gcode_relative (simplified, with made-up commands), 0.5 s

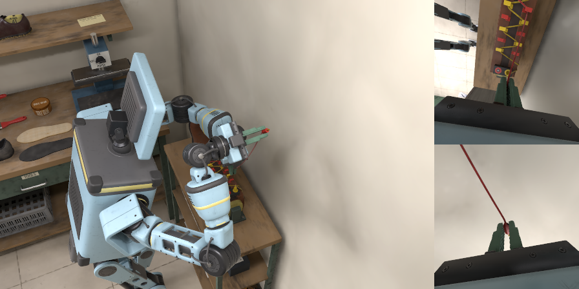R 446 -313 752, 100 4 1, -4 79 61, 11. L 481 -58 274, 0 1 -100, 100 0 0, 4. Base. Camera -12 -1066 1617, 27 64 -73, 92 -38 0

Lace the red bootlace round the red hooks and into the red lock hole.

T1 G91 G1 X0.5 Y6.6 Z-11.2 A0.2 B1.5 C-0.5 S0.0
T2 G91 G1 X0.0 Y0.0 Z0.0 A0.0 B0.0 C0.0 S0.3
